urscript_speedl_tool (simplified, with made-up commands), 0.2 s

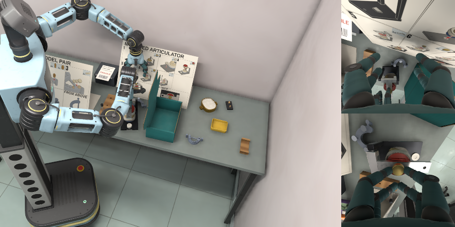R -130 1256 1080, -9 100 -1, 11 0 -99, 19, tips 19 -17 130, 19 18 131, -19 6 127, -19 -7 127. L -89 1202 1268, 1 100 0, 100 -1 8, 72, tips 19 44 131, 19 -45 131, -19 -45 131, -19 44 131. Base. Camera 2193, 6 77 64, 100 -8 0

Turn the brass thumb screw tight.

right: speedl(in_tool([0.001, 0.010, -0.002, -0.06, 0.00, -0.65]), a=5)
right: rq_move(244)
right: set_thumb([0.000, -0.044, 0.013])
right: set_index([0.000, 0.071, 0.026])
right: set_middle([0.000, 0.031, 0.014])
right: set_ring([0.000, -0.026, 0.012])
left: speedl(in_tool([0.000, 0.000, 0.000, 0.00, 0.00, 0.00]), a=5)
left: rq_move(91)
left: set_thumb([0.000, 0.000, 0.000])
left: set_index([0.000, 0.000, 0.000])
left: set_middle([0.000, 0.000, 0.000])
left: set_ring([0.000, 0.000, 0.000])
set_base([0.000, 0.000, 0.00])
